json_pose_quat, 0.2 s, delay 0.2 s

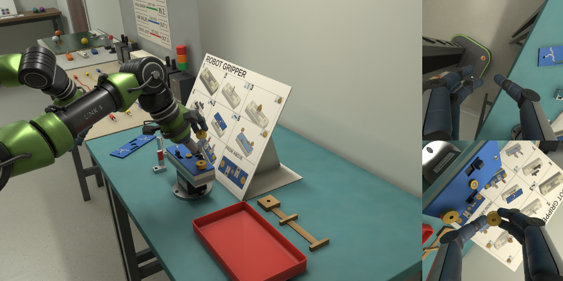R 542 15 165, 61 51 -61, 13 70 70, 15, tips 0 -16 145, 12 16 146, -12 15 146. L 253 229 123, -12 10 -99, 90 44 -6, 25, tips 0 11 146, 12 -40 147, -12 -23 147. Base. Camera 290 -821 584, 28 85 -45, 93 -35 -7
{"right": {"position": [0.542, 0.015, 0.165], "rotation": [0.274, 0.180, 0.880, 0.343], "gripper": 0.015, "thumb": [0.000, -0.016, 0.145], "index": [0.012, 0.016, 0.146], "middle": [-0.012, 0.015, 0.146]}, "left": {"position": [0.253, 0.229, 0.123], "rotation": [0.077, -0.530, -0.844, -0.012], "gripper": 0.025, "thumb": [0.000, 0.011, 0.146], "index": [0.012, -0.040, 0.147], "middle": [-0.012, -0.023, 0.147]}, "base": [0.000, 0.000, 0.000]}

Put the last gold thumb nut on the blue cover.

{"right": {"position": [0.531, 0.046, 0.165], "rotation": [0.227, -0.112, 0.930, 0.266], "gripper": 0.000, "thumb": [0.000, -0.004, 0.140], "index": [0.012, 0.005, 0.142], "middle": [-0.012, 0.005, 0.142]}, "left": {"index": [0.012, -0.041, 0.147], "middle": [-0.012, -0.022, 0.147]}}
